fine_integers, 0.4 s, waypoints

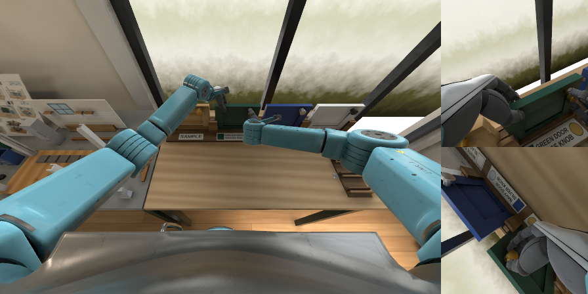R 614 -143 164, 100 0 0, 1 -19 -98, 16, tips 9 31 124, 24 59 125, 5 64 126. L 648 -19 171, 0 -42 -91, -100 0 0, 13, tips 15 -33 125, 24 -60 126, 6 -61 125. Base. Head 0 56. Camera 113 0 632, 56 0 -83, 0 -100 0
61355,-14285,16419,-13483,11062,-13540,1587,852,3102,12362,2399,5937,12452,513,6441,12576,64781,-1860,17139,19810,-19753,4370,1304,1451,-3270,12452,2389,-6030,12566,622,-6117,12498,0,0,0,-3,9782

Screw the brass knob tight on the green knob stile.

61376,-14067,16373,-12059,12021,-12041,87,2296,6860,10532,2049,4339,11791,502,4282,11553,64763,-1898,16971,19804,-19826,4434,0,1546,-6070,11348,2067,-4237,11860,510,-4999,11981,-20,72,3,-1,9783
